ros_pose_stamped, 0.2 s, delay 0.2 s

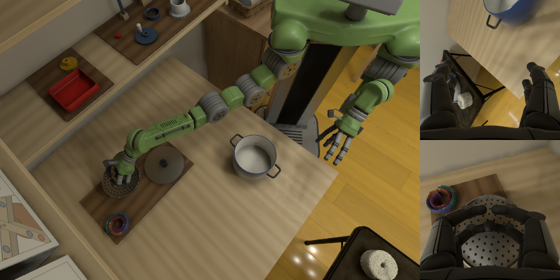R 566 -828 102, 43 -56 -71, -79 -61 0, 6, tips 18 -12 130, 18 10 130, -18 11 130, -18 -12 131. L 393 -4 199, 58 -41 -70, -75 7 -66, 126, tips 18 74 147, 18 -74 147, -18 -74 147, -18 74 147. Base. Camera 787 -365 1079, -40 -8 -91, -12 99 -4
right_pose: {position: {x: 0.5663, y: -0.8283, z: 0.1020}, orientation: {x: 0.830, y: -0.407, z: 0.341, w: 0.170}}
right_gripper: {position: 0.0063}
right_thumb: {thumb_x: 0.0184, thumb_y: -0.0121, thumb_z: 0.1301}
right_index: {index_x: 0.0184, index_y: 0.0102, index_z: 0.1297}
right_middle: {middle_x: -0.0184, middle_y: 0.0114, middle_z: 0.1304}
right_ring: {ring_x: -0.0184, ring_y: -0.0117, ring_z: 0.1306}
left_pose: {position: {x: 0.3925, y: -0.0042, z: 0.1987}, orientation: {x: -0.575, y: 0.722, z: -0.370, w: 0.108}}
left_gripper: {position: 0.1261}
left_thumb: {thumb_x: 0.0184, thumb_y: 0.0740, thumb_z: 0.1466}
left_index: {index_x: 0.0184, index_y: -0.0741, index_z: 0.1465}
left_middle: {middle_x: -0.0184, middle_y: -0.0741, middle_z: 0.1465}
left_ring: {ring_x: -0.0184, ring_y: 0.0741, ring_z: 0.1465}
base: {forward: 0.0000, left: 0.0000, turn_left: 0.000}

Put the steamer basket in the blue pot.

right_pose: {position: {x: 0.5634, y: -0.8011, z: 0.1789}, orientation: {x: 0.836, y: -0.393, z: 0.344, w: 0.165}}
right_gripper: {position: 0.0075}
right_thumb: {thumb_x: 0.0184, thumb_y: -0.0124, thumb_z: 0.1300}
right_index: {index_x: 0.0184, index_y: 0.0117, index_z: 0.1305}
right_middle: {middle_x: -0.0184, middle_y: 0.0110, middle_z: 0.1310}
right_ring: {ring_x: -0.0184, ring_y: -0.0104, ring_z: 0.1299}
left_pose: {position: {x: 0.3924, y: -0.0039, z: 0.1984}, orientation: {x: -0.575, y: 0.722, z: -0.370, w: 0.108}}
base: {forward: 0.0000, left: -0.0002, turn_left: 0.001}
